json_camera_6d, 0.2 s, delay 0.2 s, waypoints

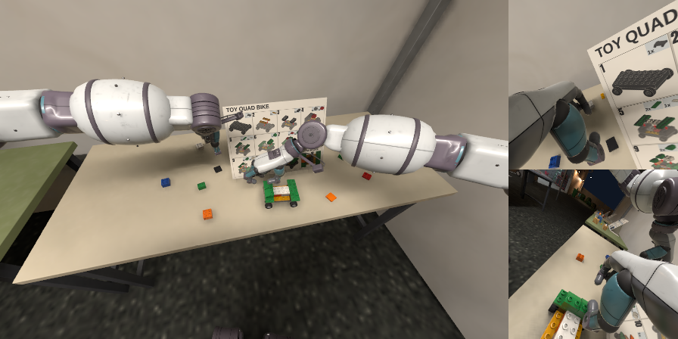R 27 49 637, -17 63 76, -98 -4 -19, 22, tips 24 29 133, 25 88 135, 9 55 93. L -167 -94 690, 1 62 78, 49 68 -54, 26, tips 24 -26 133, 25 -90 135, 9 -55 93. Base. Head 6 51. Camera 610, 0 -63 -77
{"right": {"position": [0.027, 0.049, 0.637], "rotation": [0.090, 0.777, -0.623, -0.981, -0.039, -0.191], "gripper": 0.022, "thumb": [0.024, 0.029, 0.133], "index": [0.025, 0.088, 0.135], "middle": [0.009, 0.055, 0.093]}, "left": {"position": [-0.167, -0.094, 0.690], "rotation": [0.870, -0.388, 0.304, 0.493, 0.679, -0.545], "gripper": 0.026, "thumb": [0.024, -0.026, 0.133], "index": [0.025, -0.090, 0.135], "middle": [0.009, -0.055, 0.093]}, "base": [0.000, 0.000, 0.000], "head": [0.109, 0.885]}

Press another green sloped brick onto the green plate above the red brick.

{"right": {"position": [0.027, 0.060, 0.649], "rotation": [0.090, 0.776, -0.624, -0.981, -0.039, -0.191], "gripper": 0.023, "thumb": [0.024, 0.028, 0.133], "index": [0.025, 0.088, 0.135], "middle": [0.009, 0.055, 0.093]}, "left": {"position": [-0.168, -0.094, 0.690], "rotation": [0.870, -0.388, 0.304, 0.493, 0.678, -0.545], "gripper": 0.027, "thumb": [0.023, -0.025, 0.133], "index": [0.025, -0.090, 0.135], "middle": [0.009, -0.055, 0.092]}, "base": [0.000, 0.000, 0.000], "head": [0.102, 0.886]}
